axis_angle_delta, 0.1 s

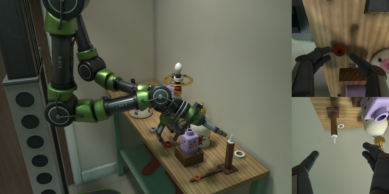R 530 -305 226, 75 21 -62, -26 97 1, 108, tips 0 -63 146, 12 62 147, -12 62 147. L 440 -90 42, -3 0 -100, 100 -2 -3, 45, tips 0 31 145, 12 -31 147, -12 -30 146. Base. Camera 90 -1108 792, 21 87 -44, 97 -25 -3

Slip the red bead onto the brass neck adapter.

right position: 0.0 0.0 0.0; gripper: 10.8; thumb: 0.0 0.0 0.0; index: 0.0 0.0 0.0; middle: 0.0 0.0 0.0
left position: -0.1 0.0 -2.4; rotation: -0.74 -0.67 0.02 0.1; gripper: 4.5; thumb: 0.0 -0.1 0.0; index: 0.0 0.0 0.0; middle: 0.0 0.0 0.0
base: 0.0 0.0 0.0
